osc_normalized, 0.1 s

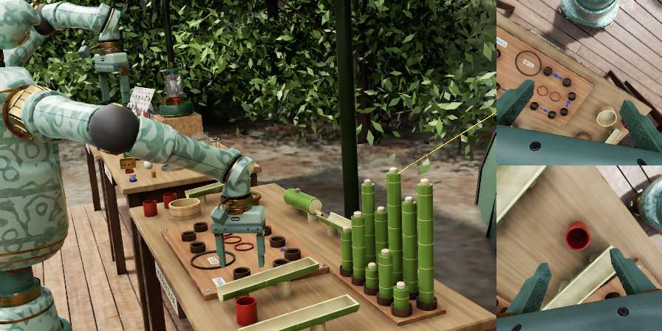R 335 -555 145, 0 1 -100, -65 76 1, 76. L 348 -17 480, 0 0 -100, 0 100 0, 110. Base. Camera -407 -1575 660, 59 77 -23, 78 -62 -8

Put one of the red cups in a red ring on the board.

[0.003, 0.003, -0.077, 0.000, 0.000, 0.000, -0.38, 0.000, 0.000, 0.000, 0.000, 0.000, 0.000, -1.00, 0.000, 0.000, 0.000]
